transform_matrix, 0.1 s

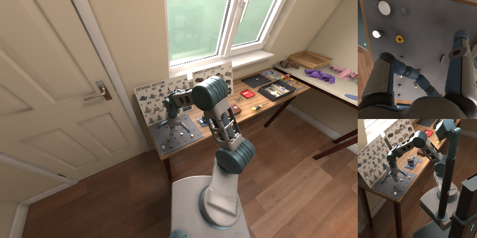R 511 195 784, 0 0 -100, 99 -15 0, 0, tips 0 -9 127, 112 0 148, 0 10 126, -112 0 148. Base. Head -1 50. Camera 17 163 1495, 64 -1 -77, -1 -100 0
matrix: 0.154 0.988 0.002 0.511 0.988 -0.154 -0.001 0.195 -0.001 0.002 -1.000 0.784; gripper: 0.000; thumb: 0.000 -0.009 0.127; index: 0.112 0.000 0.148; middle: 0.000 0.010 0.126; ring: -0.112 0.000 0.148
base: 0.000 0.000 0.000
head: -0.011 0.874

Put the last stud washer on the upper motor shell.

matrix: 0.085 0.996 0.002 0.522 0.996 -0.085 -0.001 0.167 -0.001 0.002 -1.000 0.825; thumb: 0.000 -0.007 0.125; index: 0.114 0.000 0.146; middle: 0.000 0.008 0.125; ring: -0.110 0.000 0.149
